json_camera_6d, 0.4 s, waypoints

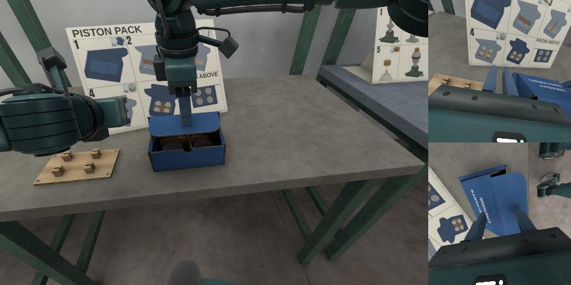R -60 -68 419, -1 70 71, 15 70 -69, 59. L -220 -71 426, -12 -23 96, 99 -10 10, 14. Base. Head -7 40. Camera 1192, 0 -76 -65
{"right": {"position": [-0.060, -0.068, 0.419], "rotation": [0.988, -0.100, 0.116, 0.153, 0.704, -0.694], "gripper": 0.059}, "left": {"position": [-0.220, -0.071, 0.426], "rotation": [-0.069, -0.967, -0.244, 0.990, -0.096, 0.103], "gripper": 0.014}, "base": [0.000, 0.000, 0.000], "head": [-0.127, 0.704]}

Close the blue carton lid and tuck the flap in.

{"right": {"position": [-0.060, -0.059, 0.427], "rotation": [0.988, -0.104, 0.114, 0.150, 0.814, -0.561], "gripper": 0.056}, "left": {"position": [-0.278, -0.104, 0.441], "rotation": [-0.069, -0.967, -0.244, 0.990, -0.097, 0.104], "gripper": 0.014}, "base": [0.000, 0.000, 0.000], "head": [-0.125, 0.703]}
